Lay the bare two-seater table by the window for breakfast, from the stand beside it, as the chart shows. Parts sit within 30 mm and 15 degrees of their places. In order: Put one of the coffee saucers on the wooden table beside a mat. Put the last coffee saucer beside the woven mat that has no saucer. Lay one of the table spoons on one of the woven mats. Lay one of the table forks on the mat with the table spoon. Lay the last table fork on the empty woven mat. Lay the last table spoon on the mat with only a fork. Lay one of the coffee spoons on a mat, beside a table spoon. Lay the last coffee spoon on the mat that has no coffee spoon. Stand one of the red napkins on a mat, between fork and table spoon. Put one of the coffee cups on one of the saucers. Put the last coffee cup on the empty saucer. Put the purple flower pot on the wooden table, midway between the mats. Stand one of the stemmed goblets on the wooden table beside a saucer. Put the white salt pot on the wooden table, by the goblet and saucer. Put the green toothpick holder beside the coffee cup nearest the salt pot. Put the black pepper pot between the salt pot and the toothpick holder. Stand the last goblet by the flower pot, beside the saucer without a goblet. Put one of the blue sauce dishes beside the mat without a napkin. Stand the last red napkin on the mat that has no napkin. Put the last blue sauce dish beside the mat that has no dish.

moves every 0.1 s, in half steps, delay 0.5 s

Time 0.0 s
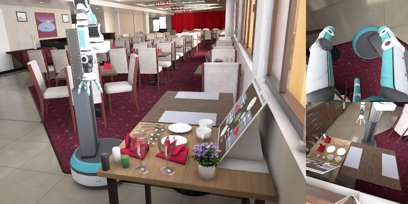C517 R375614710500600500492500600158t500410647i585472647m553573647r447573647l415472647e375450720

R502498501
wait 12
R503478500
R512456495499496502500e513462531
R532440480499490504500
R559418468499482504500
R593396449499474504500
R616404443502470501500
R597434458501476498500
R539480488
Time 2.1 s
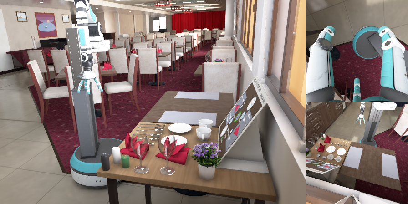C517 R375612709500600499492501600158t500410647i585472647m553573647r447573647l415472647e376448721

hold
R494500501500500500500
hold
hold
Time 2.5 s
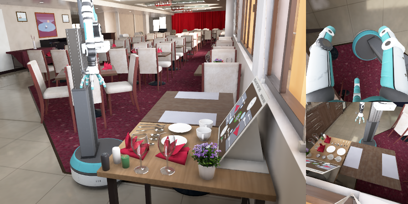C517 R387598701496600498479501598158t500410647i586472647m553573647r447573647l415472647e385438731

hold
hold
hold
R500498503
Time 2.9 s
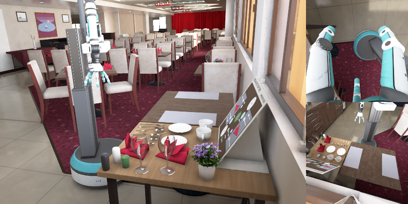C517 R392596699496600498475501597158t500410647i586472647m553573647r447573647l414472647e388437733

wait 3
R519496495
R542492490
R566486482500498500500
R583484475501494498500
R594482471500492497500
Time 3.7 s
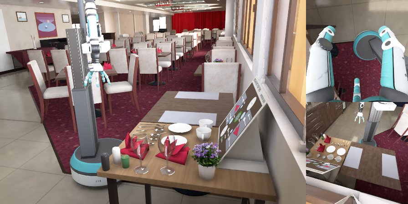C517 R392596699496600498475501597158t500410647i586472647m553573647r447573647l414472647e388437733

R599482470500492497500
R599480470500494497500
R599480470501494498500
R599480470501492498500
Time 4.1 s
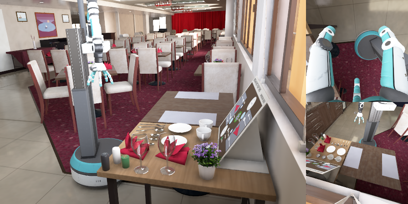C517 R403594696496600498474501597158t500410647i586472647m553573647r447573647l414472647e395437734

R599480470500492497500
R599482470500492497500
R598480469500492497500
R598480469501492498500
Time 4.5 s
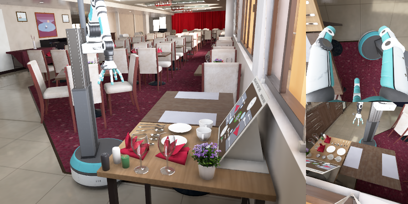C517 R421591690497600498469501595158t500410647i586472647m553573647r447573647l414472647e402439736

R598480469501494498500
R599480470500494497500
R598480472500492497500
R597480470501492498500
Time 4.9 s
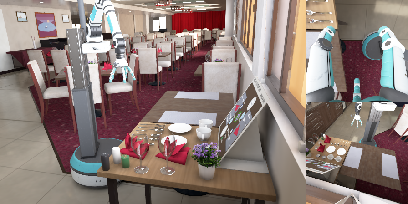C517 R444587683498600499464501593158t500410647i586472647m553573647r447573647l414472647e411443736

R597480470501492498500
R594480471500494497500
R584482473500494497500
R568486480
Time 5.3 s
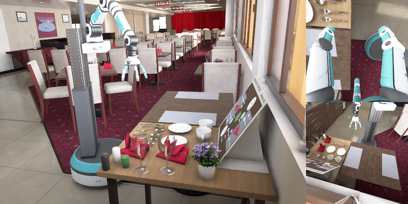C517 R468582675499600499458500591158t500410647i586472647m553573647r447573647l414472647e422453735

R547488487
R523492493
R506496499
hold
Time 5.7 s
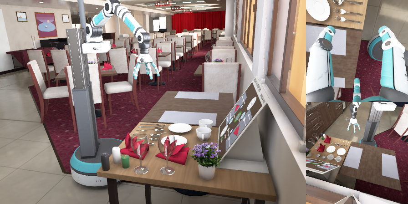C517 R487579669499600500454499589158t500410647i586472647m553573647r447573647l414472647e429463733

hold
hold
hold
hold
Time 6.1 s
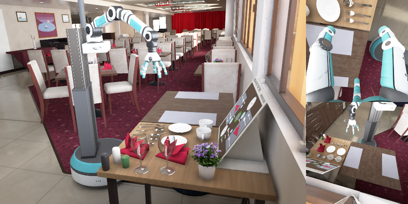C517 R498577665500600500452499588158t500410647i586472647m553573647r447573647l414472647e433473732

R496496502
hold
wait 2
B501499499
B506497497
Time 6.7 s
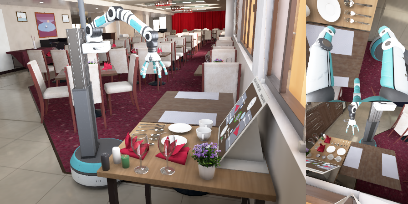C517 R498577665500600500452500588158t500410647i586472647m553573647r447573647l414472647e433473732

B512493493
B519490489
B525486485
B530483482
B535480479
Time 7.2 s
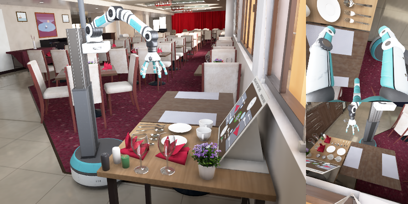C517 R498577665500600500452500588158t500410647i586472647m553573647r447573647l414472647e433473732

B540477476
B543475474
B546473472
B548472470
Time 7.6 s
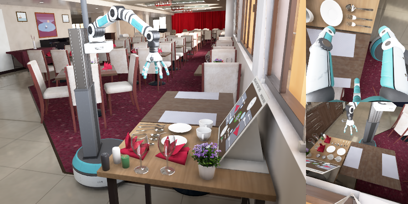C517 R503577655500600500456500590158t500410647i586472647m553573647r447573647l414472647e442473723

B550471470
B550471470
B550471470
B549471470
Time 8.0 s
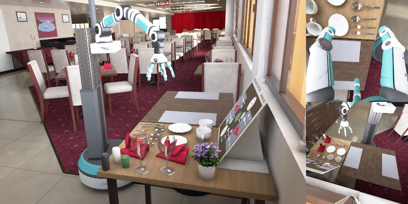C517 R510577639500600500462500592158t500410647i586472647m553573647r447573647l414472647e452473712

B547473471
B544475473
B540477475
B536479478
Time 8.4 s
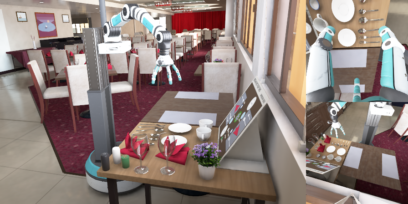C517 R518577612500600500471500596158t500410647i586472647m553573647r447573647l414472647e470473688

B532482481
R497496503 B526485484
B520488487
B514492491
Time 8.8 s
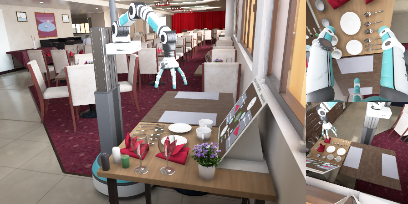C517 R523577588500600500480500598158t500410647i586472647m553573647r447573647l414472647e481472669

B508496495
hold
hold
hold
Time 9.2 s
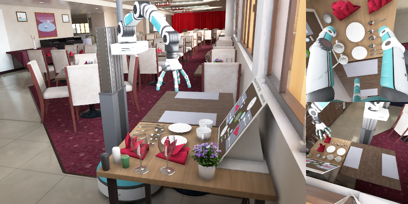C517 R525577573500600500485500599158t500410647i586472647m553573647r447573647l414472647e487472658

hold
hold
hold
hold
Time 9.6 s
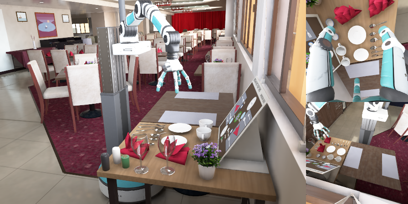C517 R525577570500600500486500599158t500410647i586472647m553573647r447573647l414472647e488472656

hold
R497498503
R499506502e501510498
R499516502e500520500
